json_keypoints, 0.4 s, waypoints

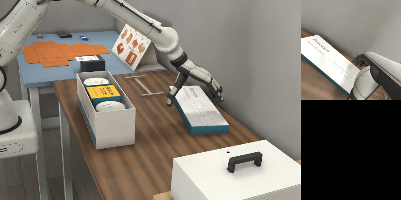R 779 -57 91, 0 0 -100, 99 -13 0, 136, tips 21 -27 169, 30 160 170, 6 160 172, -18 161 166, -40 158 139. Base. Camera 116 -1153 655, 37 84 -41, 92 -38 5
{"arm": {"points": [779.5, -57.7, 210.7, 701.6, -47.4, 91.0, 856.7, -67.2, 90.5], "thumb": [21.2, -26.9, 168.7], "index": [29.6, 159.7, 170.3], "middle": [5.8, 160.4, 171.6], "ring": [-17.8, 161.1, 166.3], "little": [-39.8, 157.6, 138.6]}, "base": [0.0, 0.0, 0.000]}

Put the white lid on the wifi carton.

{"arm": {"points": [846.4, 43.6, 217.1, 770.4, 61.1, 97.0, 922.6, 25.4, 97.1], "thumb": [21.3, -26.8, 168.7], "index": [29.7, 159.1, 170.2], "little": [-39.8, 158.1, 138.1]}, "base": [0.1, 0.1, 0.000]}
